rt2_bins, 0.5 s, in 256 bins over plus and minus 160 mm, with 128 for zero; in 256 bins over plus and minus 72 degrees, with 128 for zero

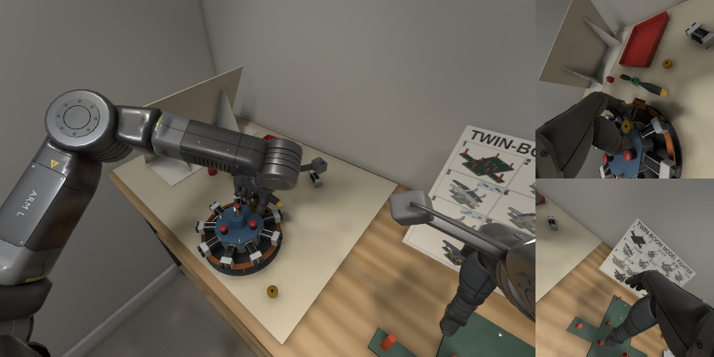R 527 -233 1074, 0 0 -100, 100 0 0, 96, tips 15 -12 123, 21 106 124, 4 106 125, -13 107 122, -28 104 102. L 529 158 939, -23 7 -97, -42 -91 3, 27, tips 14 -25 124, 24 -67 126, 6 -67 125, -9 -41 57, -22 -42 51. Base. Camera 282 -156 1398, 51 53 -68, 67 -74 -8

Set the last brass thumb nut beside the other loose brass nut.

0 128 128 128 128 128 128 0 128 128 128 128 128 128 128 128 128 128 128 128 128 128 128 127 128 128 121 129 30 181 128 128 128 127 128 127 128 127 128 128 130 134 128 129 133 128 128 128
